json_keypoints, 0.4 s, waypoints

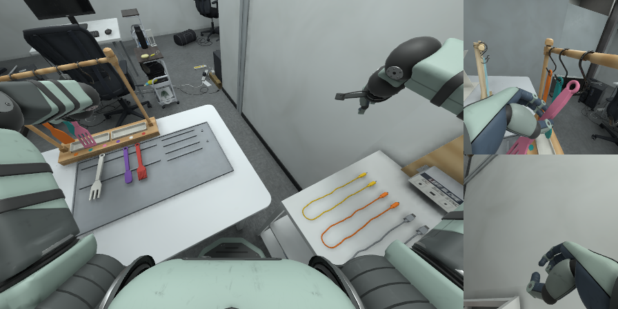R 562 -446 272, 2 -32 -95, 87 -46 17, 7, tips 15 25 90, 15 53 92, 6 36 62, -8 34 56. L 577 607 250, 73 43 -53, 50 -87 -2, 11, tips 13 -28 104, 20 -51 105, 5 -52 105, -8 -36 47. Base. Head 0 55. Camera 126 0 618, 57 0 -82, 0 -100 0
{"right": {"points": [559.0, -407.6, 385.7, 550.1, -439.6, 269.6, 573.6, -451.8, 274.3], "thumb": [14.8, 25.2, 90.4], "index": [15.0, 53.1, 91.5], "middle": [5.7, 36.4, 61.7], "ring": [-8.2, 33.8, 55.5]}, "left": {"points": [489.7, 555.7, 314.2, 584.8, 593.7, 249.7, 569.3, 620.9, 250.4], "thumb": [12.8, -27.5, 104.1], "index": [20.2, -51.3, 105.3], "middle": [5.2, -51.7, 105.1], "ring": [-8.3, -35.9, 47.0]}, "base": [0.0, 0.0, 0.000], "head": [0.002, 0.960]}

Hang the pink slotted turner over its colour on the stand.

{"right": {"points": [559.1, -407.8, 385.5, 550.1, -439.6, 269.4, 573.8, -452.0, 274.1], "thumb": [14.9, 25.0, 90.5], "index": [14.7, 53.6, 91.5], "middle": [5.7, 37.1, 61.0], "ring": [-8.2, 33.8, 55.4]}, "left": {"points": [494.7, 558.0, 290.0, 594.1, 604.3, 240.2, 584.1, 621.6, 240.4], "thumb": [14.9, -43.0, 99.2], "index": [18.2, -43.2, 102.7], "middle": [5.2, -45.1, 102.5], "ring": [-8.3, -35.2, 47.6]}, "base": [0.0, 0.1, 0.000]}
